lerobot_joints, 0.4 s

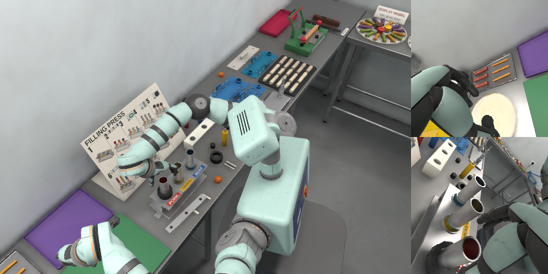R joints 128 13 -99 65 -106 148 -44, 433 39 186, -1 -2 -100, -56 -83 3, 78, tips 12 -6 104, 20 84 105, 5 85 105. L joints 52 122 -20 108 127 -83 61, 452 440 334, 0 0 -100, -97 -26 0, 21, tips 14 -16 90, 14 -62 92, 5 -37 63. Torso joints 180. Base. Camera 34 626 1181, 25 -62 -75, -93 -37 0
{"right_j1.pos": 127.7, "right_j2.pos": 12.8, "right_j3.pos": -99.2, "right_j4.pos": 65.1, "right_j5.pos": -106.4, "right_j6.pos": 147.9, "right_j7.pos": -44.4, "right_grip.pos": 97, "right_thumb_x.pos": 12.1, "right_thumb_y.pos": -6.0, "right_thumb_z.pos": 104.2, "right_index_x.pos": 20.2, "right_index_y.pos": 84.3, "right_index_z.pos": 105.4, "right_middle_x.pos": 5.3, "right_middle_y.pos": 84.8, "right_middle_z.pos": 105.4, "left_j1.pos": 51.6, "left_j2.pos": 122.3, "left_j3.pos": -19.8, "left_j4.pos": 108.4, "left_j5.pos": 126.7, "left_j6.pos": -83.4, "left_j7.pos": 61.5, "left_grip.pos": 26, "left_thumb_x.pos": 13.9, "left_thumb_y.pos": -16.1, "left_thumb_z.pos": 90.3, "left_index_x.pos": 13.8, "left_index_y.pos": -62.3, "left_index_z.pos": 91.8, "left_middle_x.pos": 4.8, "left_middle_y.pos": -36.8, "left_middle_z.pos": 62.6, "t1.pos": 179.7, "forward.pos": 0.0, "left.pos": 0.0, "turn_left.pos": 0.0}

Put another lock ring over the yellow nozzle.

{"right_j1.pos": 133.6, "right_j2.pos": 26.3, "right_j3.pos": -102.2, "right_j4.pos": 79.7, "right_j5.pos": -106.1, "right_j6.pos": 146.6, "right_j7.pos": -51.2, "right_grip.pos": 97, "right_thumb_x.pos": 12.0, "right_thumb_y.pos": -6.4, "right_thumb_z.pos": 104.1, "right_index_x.pos": 20.2, "right_index_y.pos": 84.3, "right_index_z.pos": 105.5, "right_middle_x.pos": 5.2, "right_middle_y.pos": 85.0, "right_middle_z.pos": 105.4, "left_j1.pos": 51.4, "left_j2.pos": 122.0, "left_j3.pos": -19.4, "left_j4.pos": 108.3, "left_j5.pos": 126.5, "left_j6.pos": -83.7, "left_j7.pos": 61.7, "left_grip.pos": 26, "left_thumb_x.pos": 13.8, "left_thumb_y.pos": -16.3, "left_thumb_z.pos": 91.1, "left_index_x.pos": 13.8, "left_index_y.pos": -62.3, "left_index_z.pos": 91.7, "left_middle_x.pos": 4.9, "left_middle_y.pos": -36.8, "left_middle_z.pos": 62.7, "t1.pos": 179.7, "forward.pos": -0.1, "left.pos": 0.0, "turn_left.pos": 0.0}
